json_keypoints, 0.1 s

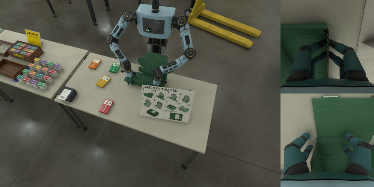R 420 -133 820, 0 18 -98, -100 6 1, 85, tips 18 -51 131, 19 50 131, -19 50 131, -19 -50 131. L 468 131 848, 0 0 -100, 100 -8 0, 0, tips 18 6 130, 19 -6 130, -19 -6 130, -19 7 130. Base. Camera 1423 316 2190, -52 -20 -83, -29 96 -4
{"right": {"points": [419.9, -154.2, 938.4, 472.8, -136.0, 820.0, 368.1, -129.5, 820.6], "thumb": [18.5, -50.7, 131.3], "index": [18.6, 50.4, 130.9], "middle": [-18.6, 50.3, 131.4], "ring": [-18.6, -50.0, 131.5]}, "left": {"points": [468.2, 131.3, 968.4, 478.2, 130.2, 848.4, 458.2, 131.7, 848.4], "thumb": [18.3, 6.0, 129.5], "index": [18.6, -6.3, 129.9], "middle": [-18.6, -5.6, 129.9], "ring": [-18.6, 6.6, 130.1]}, "base": [0.0, 0.0, 0.000]}

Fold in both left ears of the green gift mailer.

{"right": {"points": [387.6, -134.7, 938.0, 441.0, -111.7, 820.6, 336.5, -105.3, 821.1], "thumb": [18.5, -49.8, 130.9], "index": [18.6, 49.8, 131.5], "middle": [-18.6, 50.1, 131.3], "ring": [-18.6, -50.3, 131.4]}, "left": {"points": [468.6, 132.1, 959.3, 478.3, 131.4, 839.3, 458.0, 133.0, 839.3], "thumb": [18.4, -14.8, 116.8], "index": [18.6, 26.4, 105.9], "middle": [-18.6, 26.2, 105.9], "ring": [-18.6, -26.1, 106.1]}, "base": [0.1, -0.1, 0.000]}
